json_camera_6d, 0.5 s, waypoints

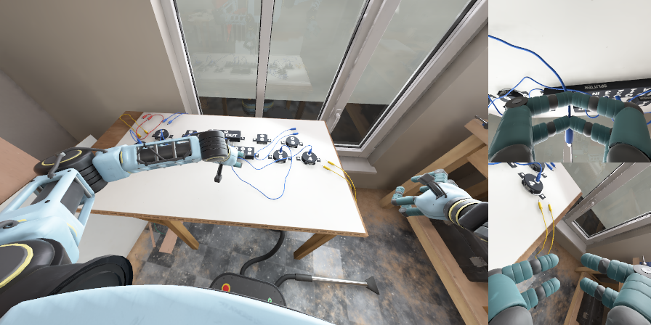R 468 71 467, 16 -20 97, 71 -66 -25, 26, tips 19 -21 109, 19 21 109, -19 21 109, -19 -21 109. L -53 -12 632, 12 13 98, -97 -19 14, 0, tips 19 8 106, 19 -1 108, -19 -6 108, -19 6 108. Base. Head 12 50. Camera 590, 0 -64 -77
{"right": {"position": [0.468, 0.071, 0.467], "rotation": [-0.687, -0.725, -0.034, 0.708, -0.659, -0.253], "gripper": 0.026, "thumb": [0.019, -0.021, 0.109], "index": [0.019, 0.021, 0.109], "middle": [-0.019, 0.021, 0.109], "ring": [-0.019, -0.021, 0.109]}, "left": {"position": [-0.053, -0.012, 0.632], "rotation": [-0.207, 0.973, -0.105, -0.971, -0.191, 0.143], "gripper": 0.000, "thumb": [0.019, 0.008, 0.106], "index": [0.019, -0.001, 0.108], "middle": [-0.019, -0.006, 0.108], "ring": [-0.019, 0.006, 0.108]}, "base": [0.000, 0.000, 0.000], "head": [0.208, 0.881]}

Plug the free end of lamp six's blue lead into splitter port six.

{"right": {"position": [0.468, 0.071, 0.467], "rotation": [-0.687, -0.726, -0.034, 0.708, -0.659, -0.253], "gripper": 0.026, "thumb": [0.019, -0.021, 0.109], "index": [0.019, 0.021, 0.109], "middle": [-0.019, 0.021, 0.109], "ring": [-0.019, -0.021, 0.109]}, "left": {"position": [-0.056, -0.046, 0.639], "rotation": [-0.820, 0.539, 0.193, -0.550, -0.835, -0.005], "gripper": 0.001, "thumb": [0.019, -0.003, 0.098], "index": [0.019, 0.016, 0.090], "middle": [-0.019, 0.011, 0.091], "ring": [-0.019, -0.011, 0.091]}, "base": [0.000, 0.000, 0.000], "head": [0.208, 0.881]}
